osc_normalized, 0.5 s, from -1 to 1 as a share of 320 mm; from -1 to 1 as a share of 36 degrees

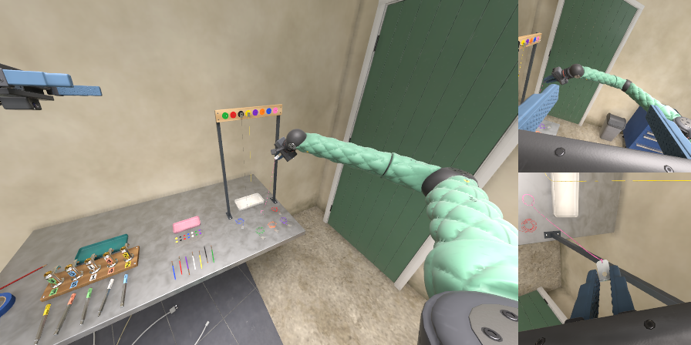R 886 -469 447, 72 -1 -69, 64 38 66, 15. L 645 139 819, -2 -100 -7, -98 0 22, 110. Camera 141 -44 845, 79 -33 -51, -39 -92 0

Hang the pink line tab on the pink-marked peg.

[-0.010, -0.033, 0.210, -0.397, -0.119, 0.395, 0.82, 0.000, 0.000, 0.000, 0.000, 0.000, 0.000, -1.00]
